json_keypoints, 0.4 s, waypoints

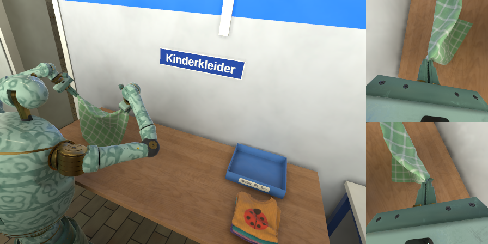R 560 -141 1093, 40 47 -79, 92 -22 33, 2. L 558 260 1092, 40 -45 -80, -89 3 -46, 2. Base. Camera -298 -842 1665, 80 33 -51, 41 -91 6
{"right": {"points": [512.2, -197.7, 1187.2, 549.7, -138.9, 1088.9, 569.8, -143.6, 1096.2]}, "left": {"points": [509.9, 313.9, 1188.0, 548.1, 260.8, 1086.9, 567.8, 260.2, 1097.0]}, "base": [0.0, 0.0, 0.000]}

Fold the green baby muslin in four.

{"right": {"points": [561.0, -190.5, 1138.8, 599.3, -132.0, 1040.7, 619.1, -136.8, 1047.9]}, "left": {"points": [555.3, 315.5, 1140.5, 598.3, 268.2, 1038.4, 615.9, 267.8, 1048.0]}, "base": [0.1, -0.9, -0.001]}
